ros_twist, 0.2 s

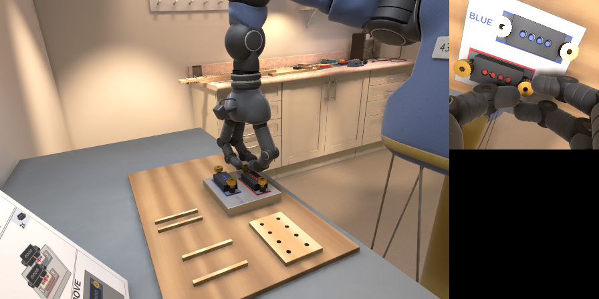R 519 -192 55, 1 0 -100, 34 -94 1, 1, tips 0 -16 159, 15 17 161, -15 0 155. Camera 749 333 319, -30 -89 -36, -94 34 -6

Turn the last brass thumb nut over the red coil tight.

twist: {linear: {x: 0.001, y: 0.010, z: -0.004}, angular: {x: 0.01, y: 0.00, z: -1.77}}
gripper: {position: 0.000}
thumb: {thumb_x: 0.000, thumb_y: 0.000, thumb_z: 0.000}
index: {index_x: 0.000, index_y: 0.000, index_z: 0.000}
middle: {middle_x: 0.000, middle_y: 0.000, middle_z: 0.000}
